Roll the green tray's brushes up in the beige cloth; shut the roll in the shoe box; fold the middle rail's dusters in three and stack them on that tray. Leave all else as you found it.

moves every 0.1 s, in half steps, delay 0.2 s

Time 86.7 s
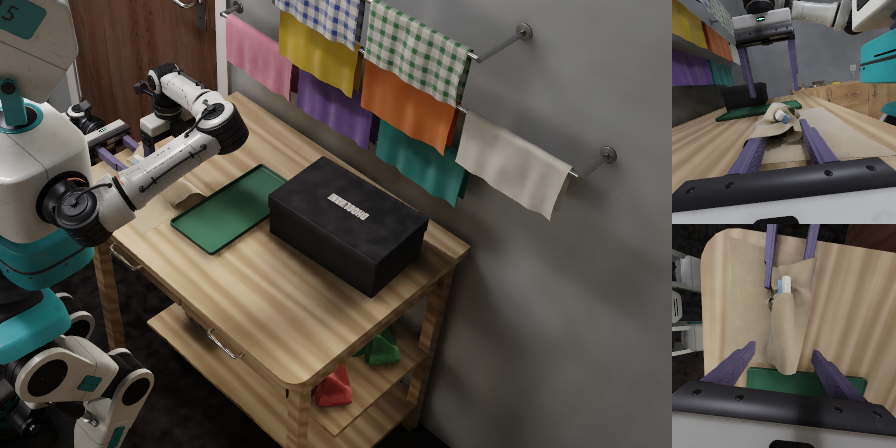C544 R423851654500600500570500572104e461766594 L404864668571500430430500429058e298860667

R447500541
R467500525
hold
L500500500
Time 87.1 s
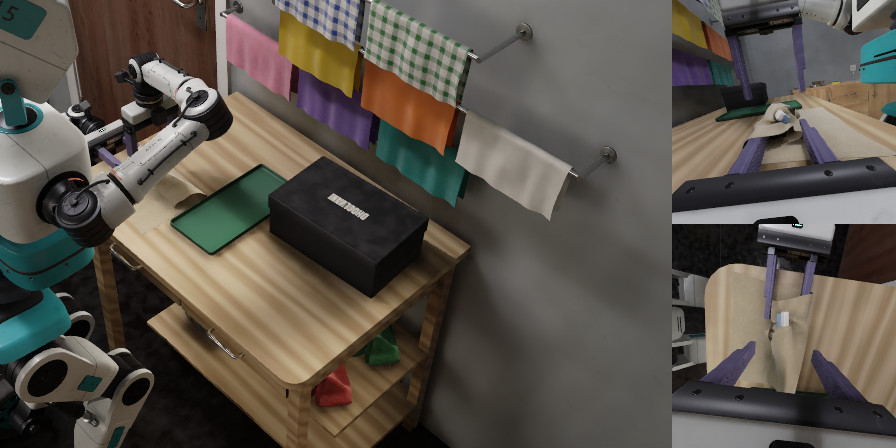C544 R412851663500600499569500572104e453767603 L404864668571500430430500429058e298860667

hold
hold
hold
hold
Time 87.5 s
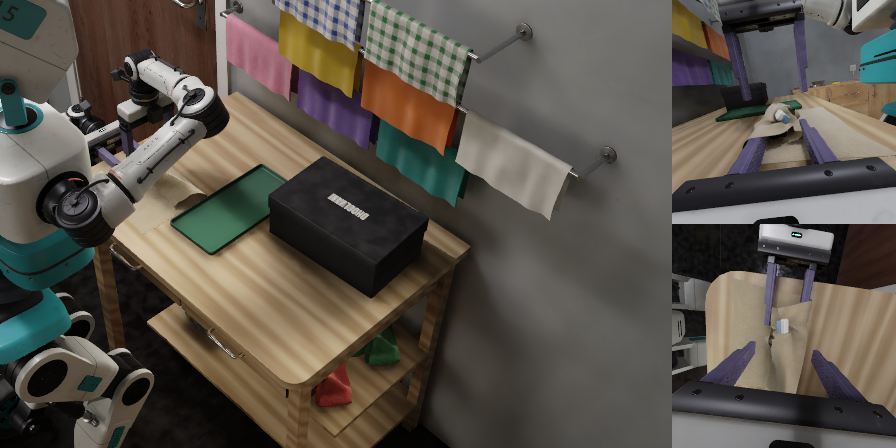C544 R411850664500600500570500572104e453767603 L404864668571500430430500429058e298860667

hold
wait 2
L494500507
L488500513
L484500515500498500500
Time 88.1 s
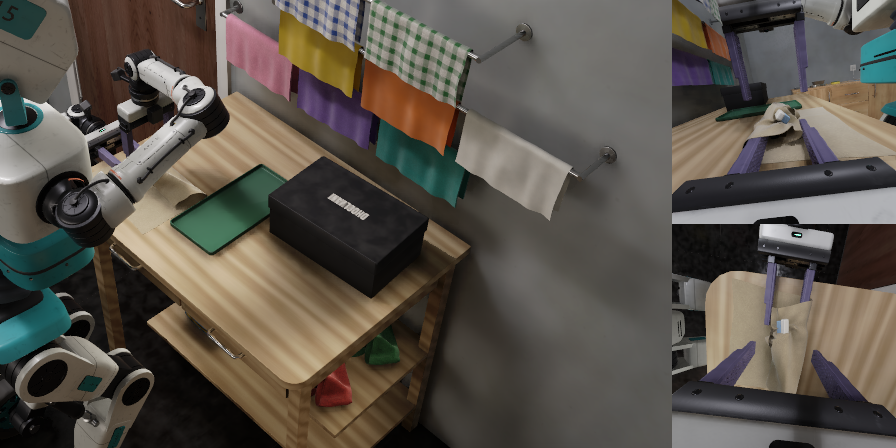C544 R412850663500600500570500572104e453767603 L404864669571500430430500429058e298860667

L484500515
L484500515
L486500514500500500488
L489500506
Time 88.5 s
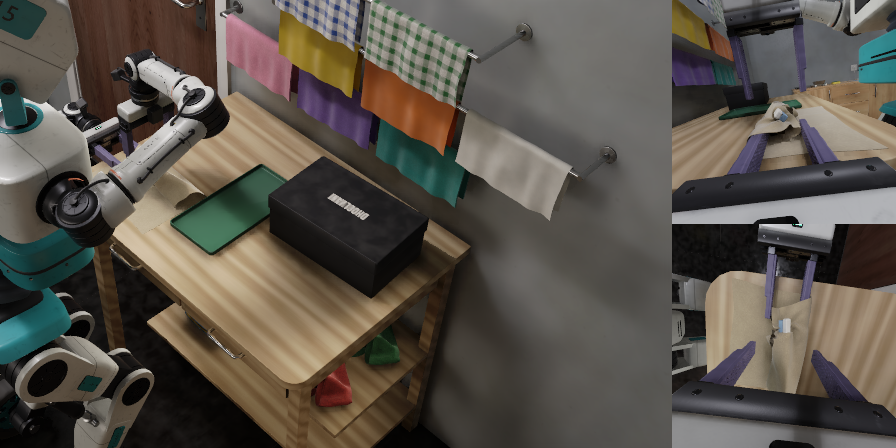C544 R412850663500600500570500572104e453767603 L400864672572500431431500428058e296859668

L493500498499500498477
L496500495
L496500495500500500475
L496500495
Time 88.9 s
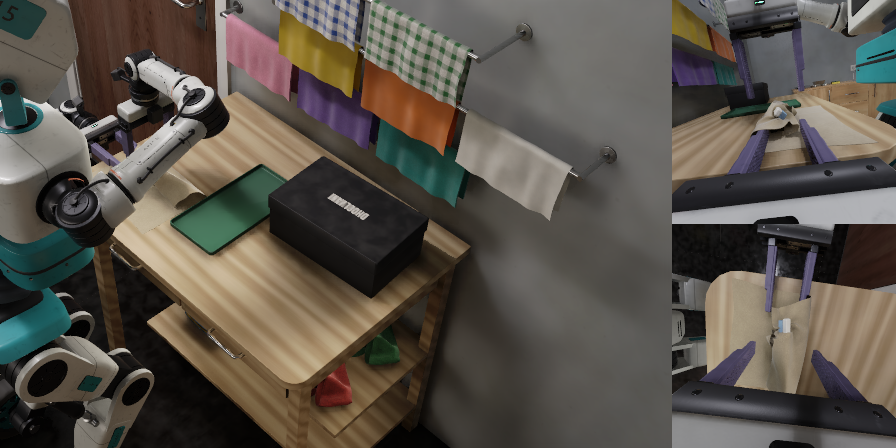C544 R412850663500600500570500572104e453767603 L398864673572499431431500428037e295859668

L496500495500500500490
L496500495
L496500495500500500494
L494500496500500500494
